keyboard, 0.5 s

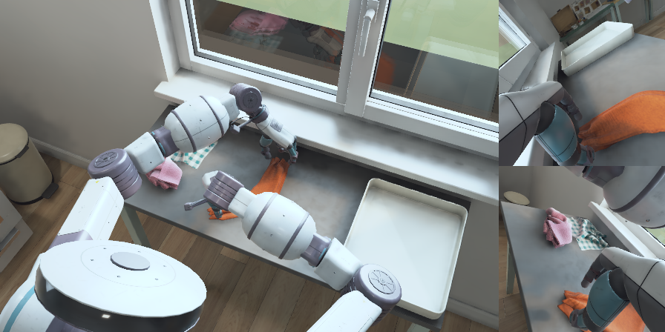R -157 1272 819, 0 100 -1, -22 1 98, 31, tips 21 22 153, 21 93 155, 9 54 93. L 44 1271 992, 1 100 0, -94 1 34, 37, tips 21 -18 153, 21 -97 155, 9 -54 93. Base. Camera 1315, -3 80 60, 100 4 0

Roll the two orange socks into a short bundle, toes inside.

R> d54 r42 s26 e3 L> a42 r47 w9 q4
